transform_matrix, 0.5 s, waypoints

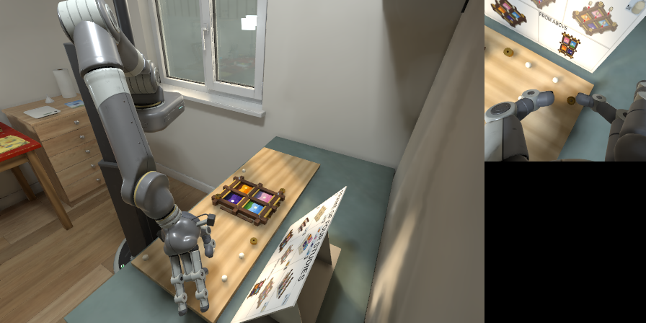R 457 -488 127, 46 2 -89, 7 -100 2, 36, tips 0 -30 158, 30 124 157, 0 29 160, -30 125 157. Base. Camera 622 -885 729, -15 83 -54, 98 19 1
matrix: 0.884 0.073 0.461 0.457 0.073 -0.997 0.018 -0.488 0.461 0.018 -0.887 0.127; gripper: 0.036; thumb: 0.000 -0.030 0.158; index: 0.030 0.124 0.157; middle: 0.000 0.029 0.160; ring: -0.030 0.125 0.157
base: 0.000 0.000 0.000

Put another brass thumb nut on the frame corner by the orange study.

matrix: 0.749 -0.270 0.606 0.447 -0.200 -0.963 -0.182 -0.500 0.632 0.016 -0.775 0.115; thumb: 0.000 -0.031 0.158; index: 0.030 0.125 0.157
